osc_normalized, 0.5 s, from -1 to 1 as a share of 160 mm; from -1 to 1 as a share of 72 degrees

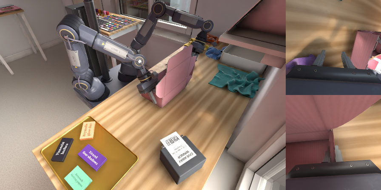R 488 -30 26, 53 1 -85, 1 -100 0, 9. L 452 361 63, 0 -50 -87, 1 -87 50, 50. Base. Camera 854 -476 606, -52 51 -68, 72 70 -3

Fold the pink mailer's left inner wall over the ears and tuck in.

[0.000, 0.000, 0.000, 0.000, 0.000, 0.000, 1.00, 0.002, -0.466, -0.013, 0.000, 0.000, 0.000, 0.09, 0.000, 0.000, 0.000]
